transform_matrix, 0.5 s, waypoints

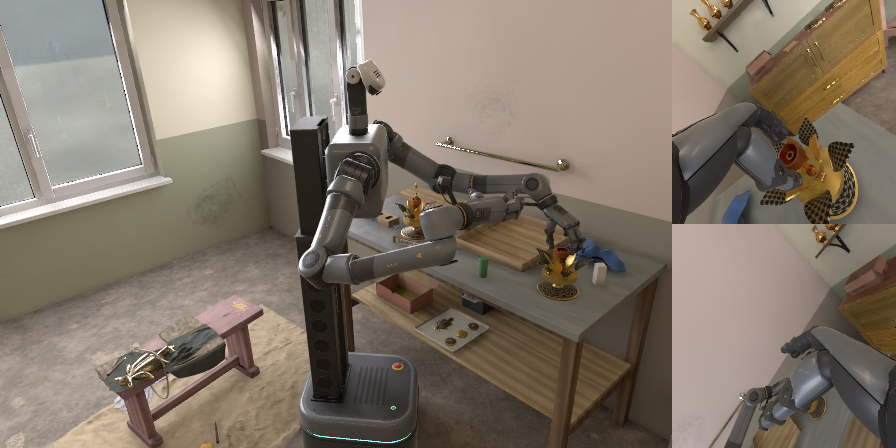R 440 -344 456, 20 98 -6, 98 -20 -2, 96, tips 17 -10 123, 28 100 125, 6 105 125, -18 104 121. L 694 -46 160, 10 -10 -99, -71 69 -14, 59, tips 17 -9 124, 27 -84 125, 6 -84 124, -13 -40 66. Base. Camera 294 -1582 933, -19 89 -41, 98 18 -7
right matrix: 0.028 0.980 0.199 0.440 0.057 -0.200 0.978 -0.344 0.998 -0.016 -0.062 0.456; gripper: 0.096; thumb: 0.017 -0.010 0.123; index: 0.028 0.100 0.125; middle: 0.006 0.105 0.125; ring: -0.018 0.104 0.121
left matrix: -0.698 -0.709 0.099 0.694 -0.716 0.690 -0.102 -0.046 0.004 -0.142 -0.990 0.160; gripper: 0.059; thumb: 0.017 -0.009 0.124; index: 0.027 -0.084 0.125; middle: 0.006 -0.084 0.124; ring: -0.013 -0.040 0.066
base: 0.000 0.000 0.000

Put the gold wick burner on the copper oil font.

right matrix: 0.027 0.980 0.199 0.440 0.057 -0.200 0.978 -0.343 0.998 -0.015 -0.062 0.456; thumb: 0.017 -0.011 0.122; index: 0.029 0.104 0.124; ring: -0.018 0.105 0.121
left matrix: -0.844 -0.529 0.091 0.684 -0.537 0.836 -0.114 -0.015 -0.016 -0.145 -0.989 0.228; index: 0.027 -0.085 0.125; ring: -0.013 -0.040 0.067
